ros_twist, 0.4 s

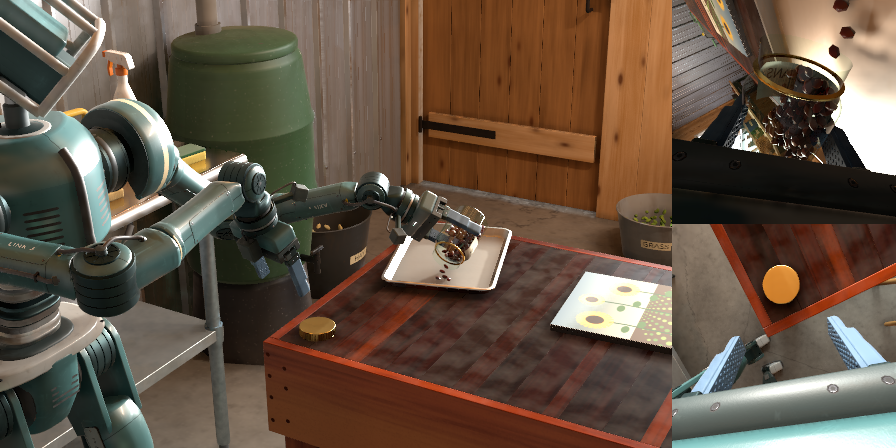R 379 211 133, 7 34 -94, 97 -23 -1, 91. L 502 663 59, 79 39 -47, -60 34 -72, 73. Camera 1330 -1074 903, -50 77 -39, 84 54 -3

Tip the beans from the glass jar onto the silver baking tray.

right_twist: {linear: {x: 0.000, y: 0.000, z: 0.000}, angular: {x: 0.00, y: 0.00, z: 0.00}}
right_gripper: {position: 0.091}
left_twist: {linear: {x: -0.007, y: 0.003, z: 0.017}, angular: {x: 0.34, y: -0.03, z: 0.01}}
left_gripper: {position: 0.064}
